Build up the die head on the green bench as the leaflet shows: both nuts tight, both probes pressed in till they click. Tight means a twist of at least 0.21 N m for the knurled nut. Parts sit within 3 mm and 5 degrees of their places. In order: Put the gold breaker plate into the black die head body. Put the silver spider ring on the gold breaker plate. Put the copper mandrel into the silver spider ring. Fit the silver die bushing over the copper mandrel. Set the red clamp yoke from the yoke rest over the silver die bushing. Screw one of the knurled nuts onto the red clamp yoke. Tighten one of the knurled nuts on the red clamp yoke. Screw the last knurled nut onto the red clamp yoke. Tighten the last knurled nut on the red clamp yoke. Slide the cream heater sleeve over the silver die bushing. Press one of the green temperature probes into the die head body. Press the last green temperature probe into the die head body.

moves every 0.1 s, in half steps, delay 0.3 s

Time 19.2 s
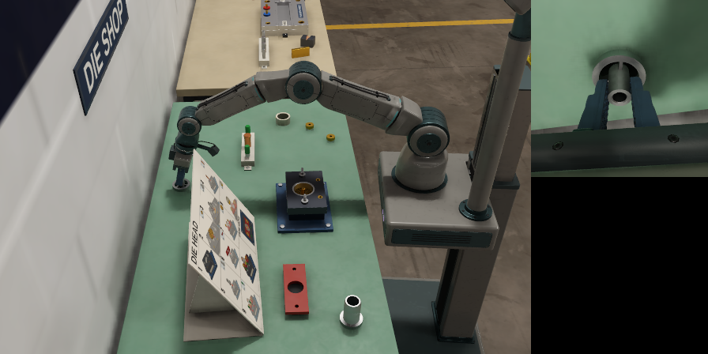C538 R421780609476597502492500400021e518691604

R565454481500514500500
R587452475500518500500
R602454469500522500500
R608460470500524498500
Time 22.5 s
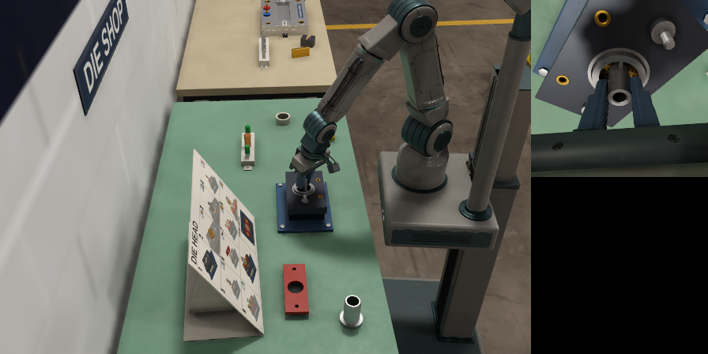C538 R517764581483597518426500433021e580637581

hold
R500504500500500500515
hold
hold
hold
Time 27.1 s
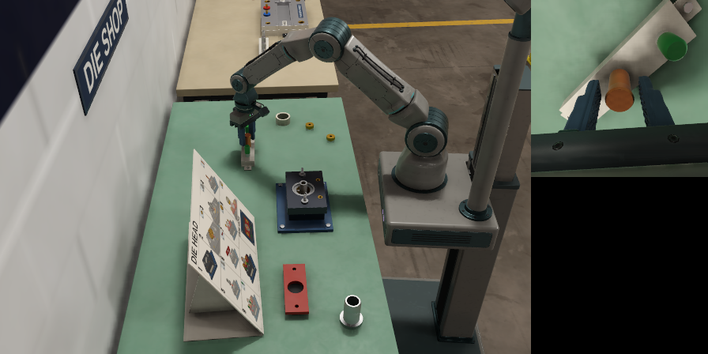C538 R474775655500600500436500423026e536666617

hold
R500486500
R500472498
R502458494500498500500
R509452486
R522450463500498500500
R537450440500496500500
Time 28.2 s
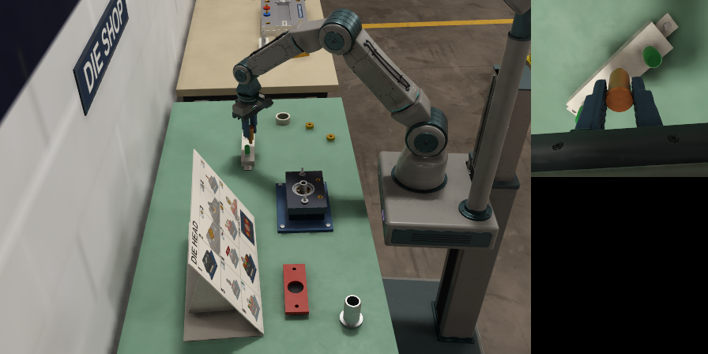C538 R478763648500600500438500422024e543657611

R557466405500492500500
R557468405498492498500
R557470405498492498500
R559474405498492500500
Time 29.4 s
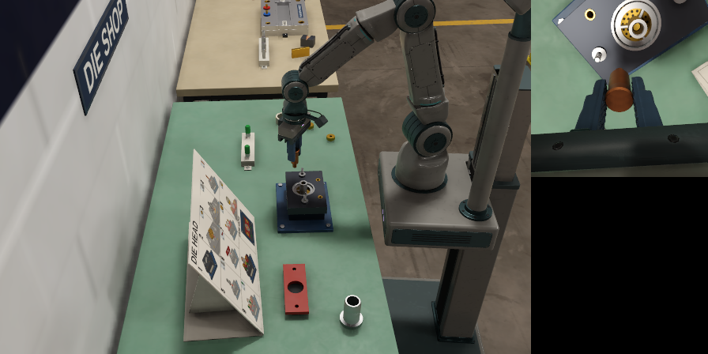C538 R514746587500600500450500413024e585635591

R502508498
hold
hold
hold
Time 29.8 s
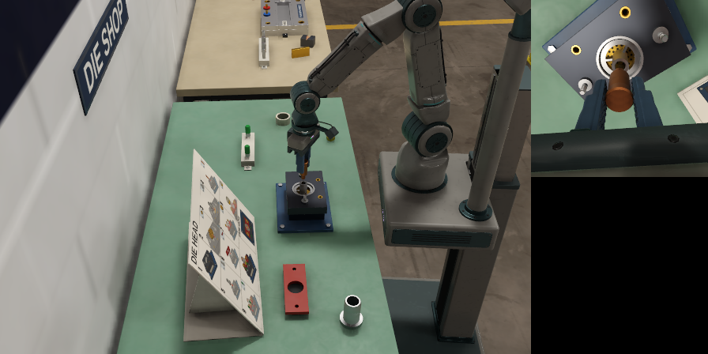C538 R517749581500600500451500413024e585635590

R500506498
R500512496
R500514498
R500514500
R500516500
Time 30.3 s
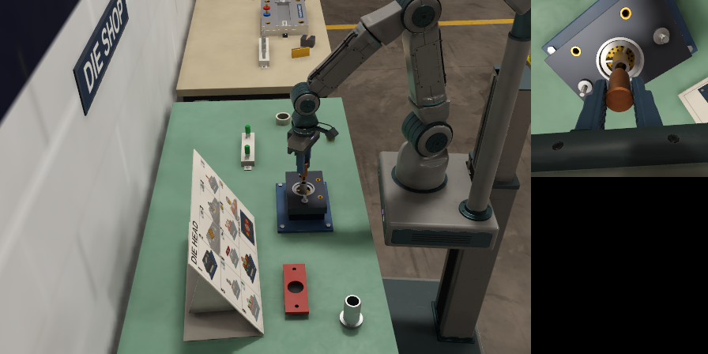C538 R517750581500600500451500413024e584635590

R500518500
R500518500
R500514500
R500508500
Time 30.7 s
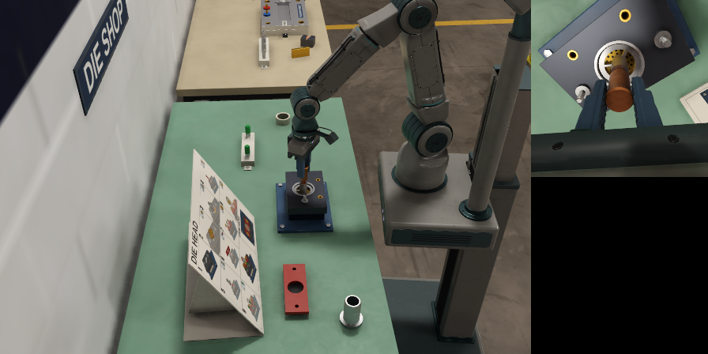C538 R517753580500600500451500413024e582636590

hold
hold
hold
R500500500500500500516
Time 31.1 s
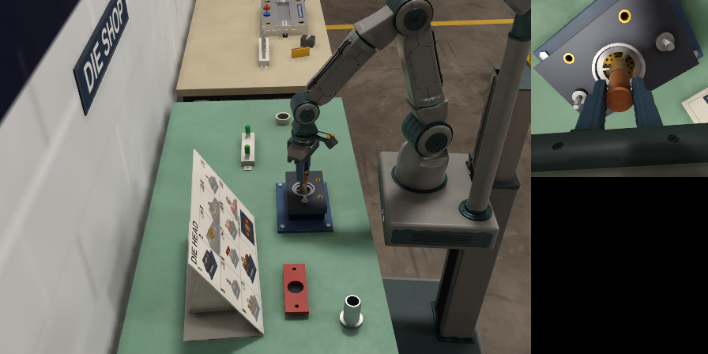C538 R517757580500600500451500413024e580636589

hold
hold
hold
R500492500
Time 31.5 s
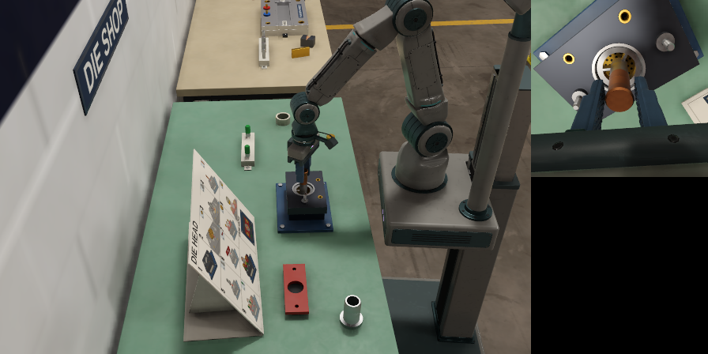C538 R517757580500600500451500413040e580636589

R500480500
R502466498
R502456494
R505456474
R513464443
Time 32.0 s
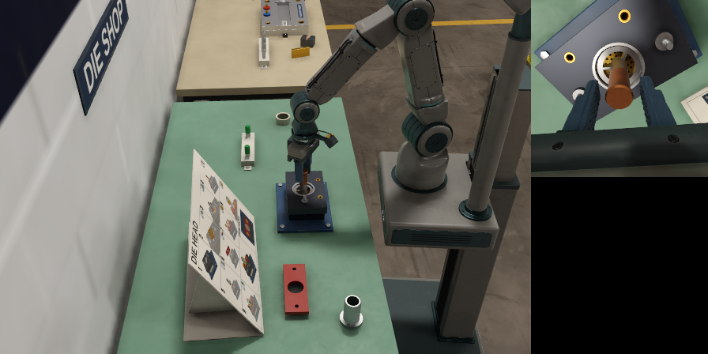C538 R517755580500600500451500413040e581636589

R521476413
R526486397
R526496391
R526502389
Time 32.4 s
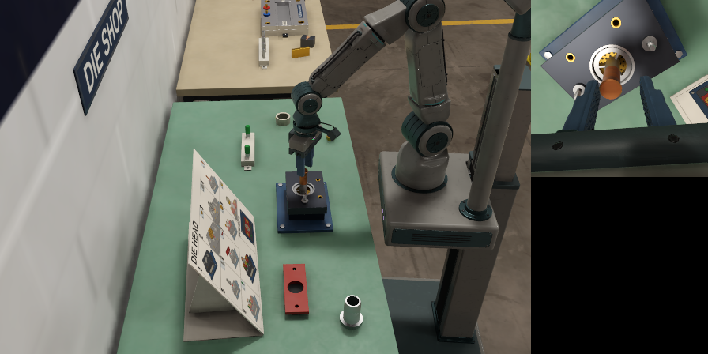C538 R519747575500600500451500413040e587634590

R526504387
R526506389
R528510389498500500528
R528512389
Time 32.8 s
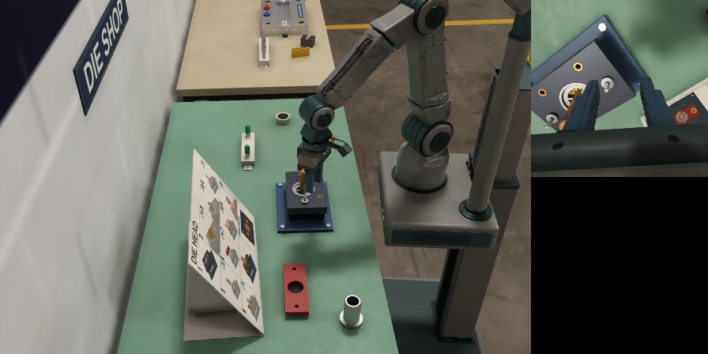C538 R524745553500600501451500413040e587635586

R528514389
R526516391
R526518391
R526518391
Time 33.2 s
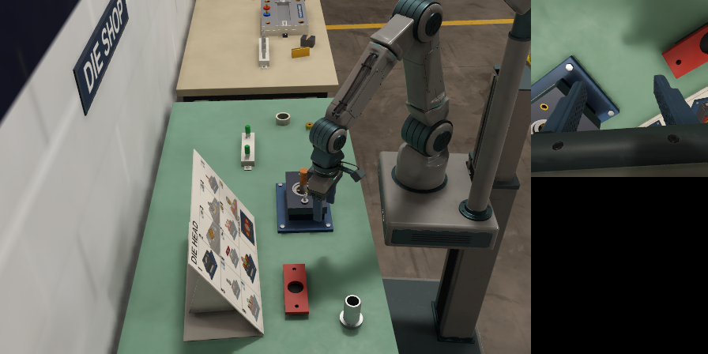C538 R529747530500600500451500413068e582637578

R526522391
R526524391
R526530393
R526534397
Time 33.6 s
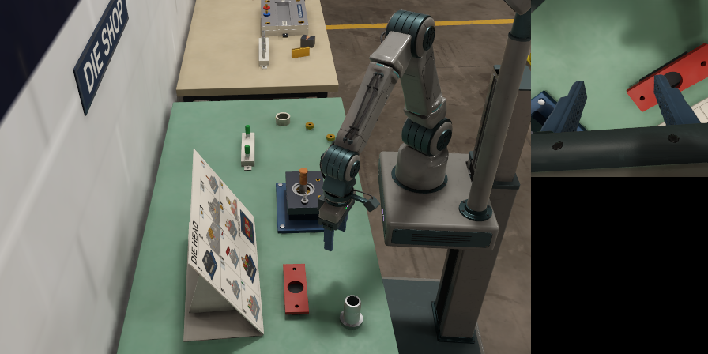C538 R534750507500600501451500413068e576642566

R521536411
R516536433
R510532458
R505522480
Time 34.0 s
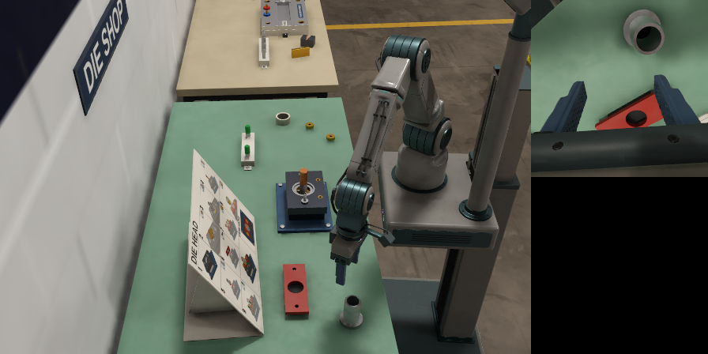C538 R540757482500600501451501413068e572652547

R500512494
R500504500
hold
hold
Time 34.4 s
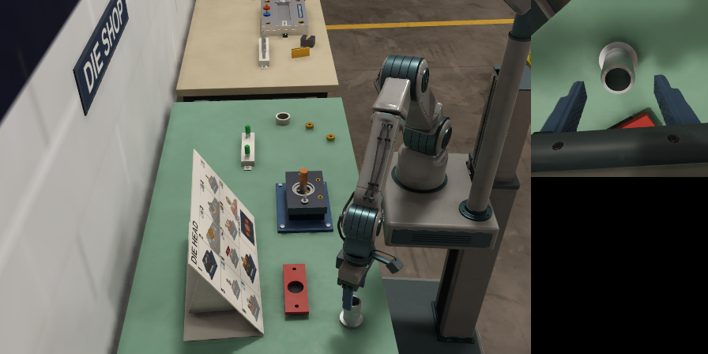C538 R542763474500600501451500413068e571656542

hold
R500512504
R500526506
R500542506
R500550502
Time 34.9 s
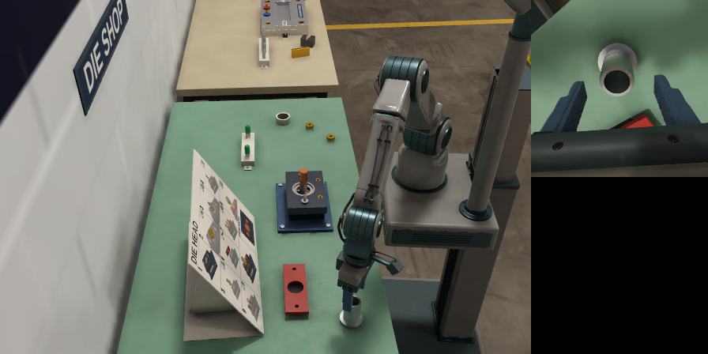C538 R542763474500600500451500413068e571656542

R500544502
R500528500
R500512500
hold
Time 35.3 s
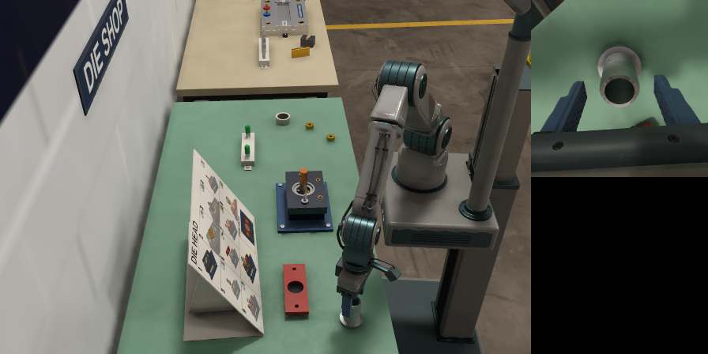C538 R542771475500600500451500413068e569659540

hold
R502500502500500500460
R502500502500500500460
R500500500500500500460
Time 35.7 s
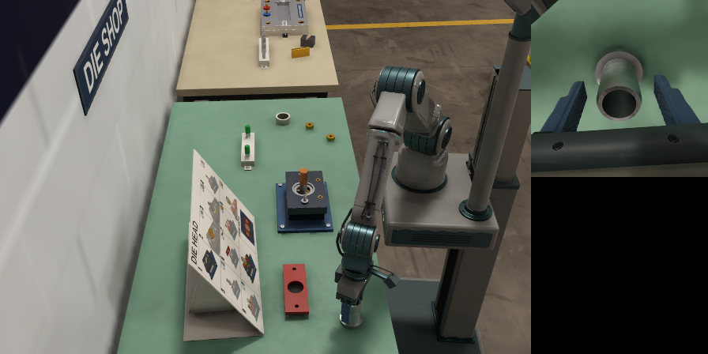C538 R541775475500600500451500413068e568661538

R500498500500502500461
hold
R500498500
hold
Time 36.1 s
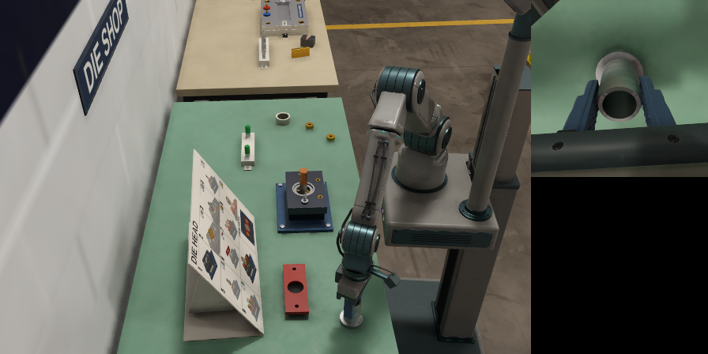C538 R542775475500600500451500413040e568661538

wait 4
R500496500
hold
hold
hold
R498486504
R497472512
R492456536
R487446563
R479442585
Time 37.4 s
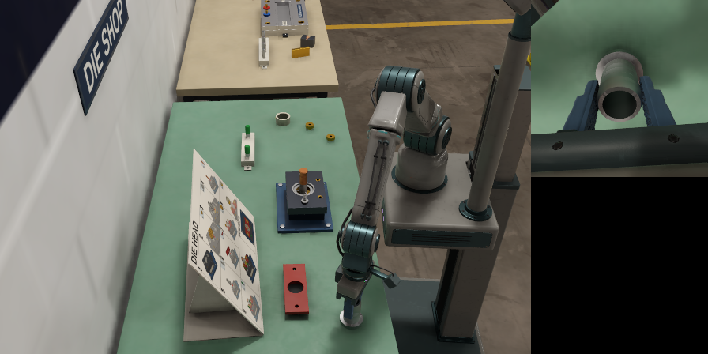C538 R541774476500600500450500413040e569659539

R477442597
R476446603
R474448607
R474450607
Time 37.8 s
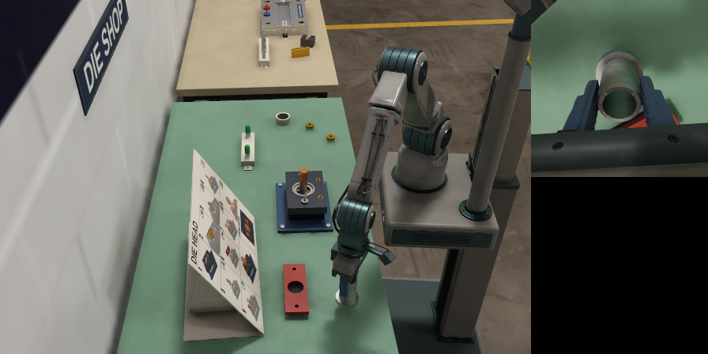C538 R539765487500600500450500413040e571652549

R474452607
R476454607
R474456609
R474458609
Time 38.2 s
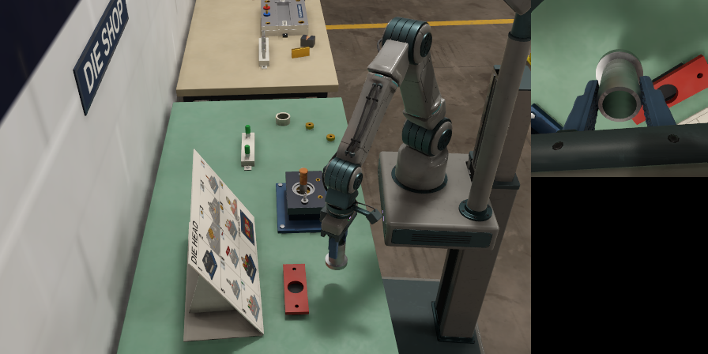C538 R534754508500600500450500413040e575642565

R474458609
R474460609
R474462611
R472464611
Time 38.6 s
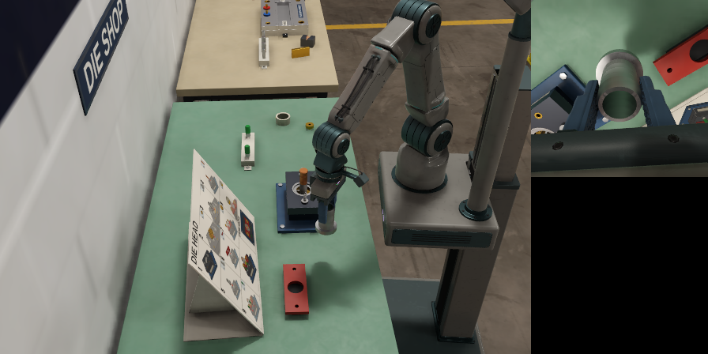C538 R529746530500600500450500413040e583637579

R474466611
R474470611
R474478609
R477490593
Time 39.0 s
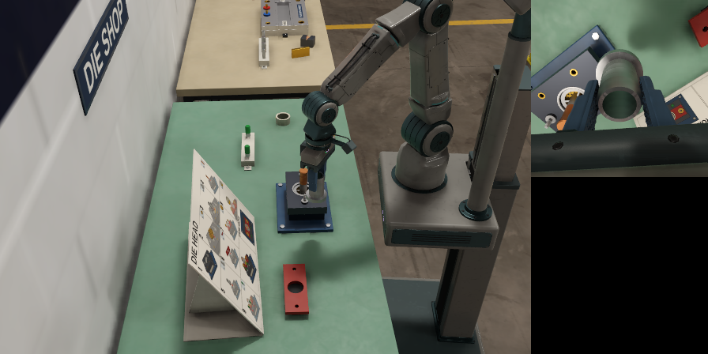C538 R524738553500600499450499413040e591634588

R482500571
R490508542
R495510518
R498506504
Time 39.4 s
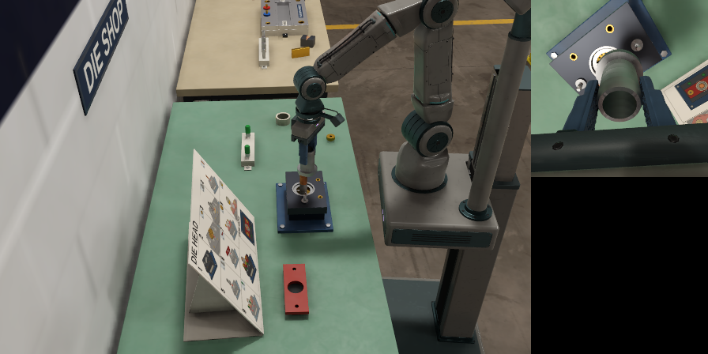C538 R519734575500600499450499413040e595633592

hold
hold
R500506500
R500514500
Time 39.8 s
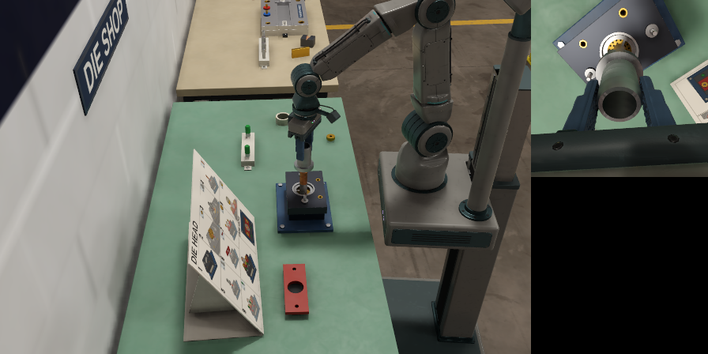C538 R518736580500600500450500413040e593633592

R500516500
R500516500
R500524500
R500534500
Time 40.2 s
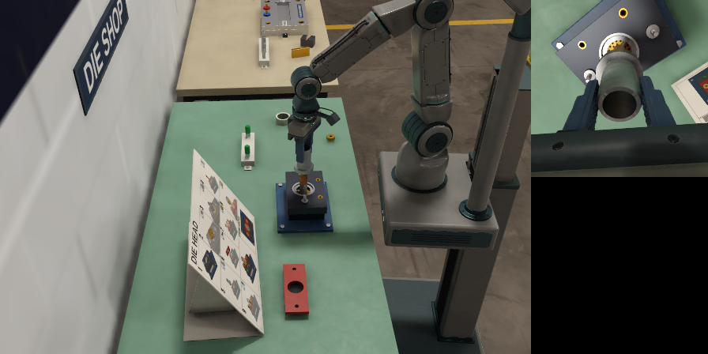C538 R518739580500600500450500413040e592633592

R500538500
R502540500
R500540500500498500500
R500540500
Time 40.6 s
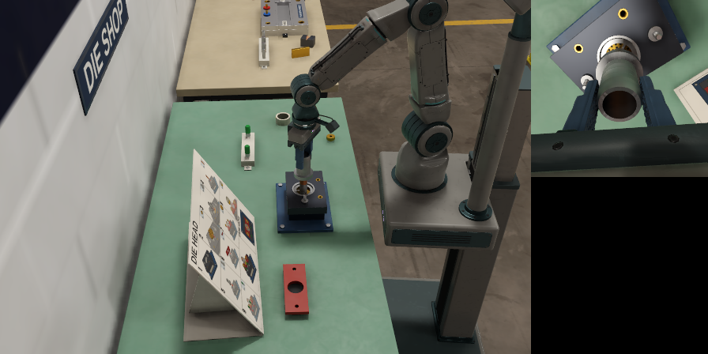C538 R518745580500600500450500413040e589634591

R500532500
R502524500
R502516500
R500512500
